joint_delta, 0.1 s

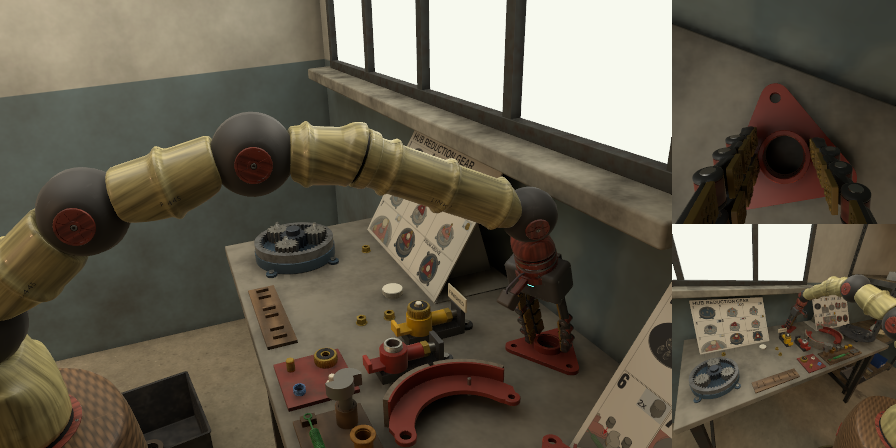R joints 30 52 15 48 14 48 -39, 811 -400 836, 34 1 -94, 2 -100 0, 47. Torso joints 122. Camera 21 -829 1432, 57 73 -39, 76 -64 -8

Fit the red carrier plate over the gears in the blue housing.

R503482504513501501497489
